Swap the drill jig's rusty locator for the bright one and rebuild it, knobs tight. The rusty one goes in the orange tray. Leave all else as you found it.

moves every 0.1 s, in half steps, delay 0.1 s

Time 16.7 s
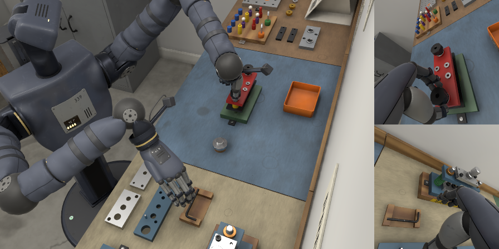C548 R471691371500600500568500427096t515488623i521606624m504606625r487607622l472604602e384666354 L517701460499600501472500404035t516479624i524429625m507429625r490457556l478458551e479631508

L500498500498610498500e495528596
L500500500500610498500r500501504l501502502
L500500500500608500500l501502503
L500500500500608500500r500502507l501502506
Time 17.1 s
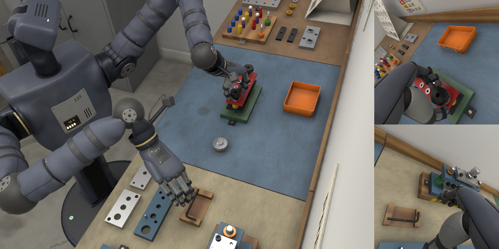C548 R470691371500600500568500427096t515488623i521606624m504606625r487607622l472604602e384666354 L517701460500600500410500457040t516480624i524426625m507425625r490458558l478459552e478640530

L500500500500608500500
L500500500500604500500r499500503l500501503
L500500500500600498500r500500502l500500502
L500502500500600498500r500500502l500500502
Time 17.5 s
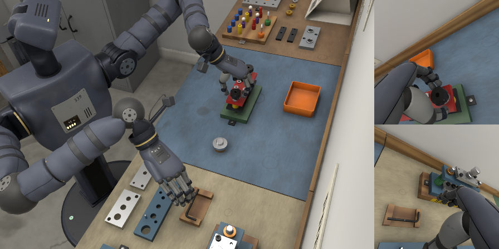C548 R470691371500600500568500427096t515488623i521606624m504606625r487607622l472604602e384666354 L517700460500600500406500535040t516481624i524426625m507425625r490459563l479461557e480670549

L498502500502600500500e522652491
L498502498502598500500r500500502
L500502500500596500500r500501501
L498500502500594500500e491436512
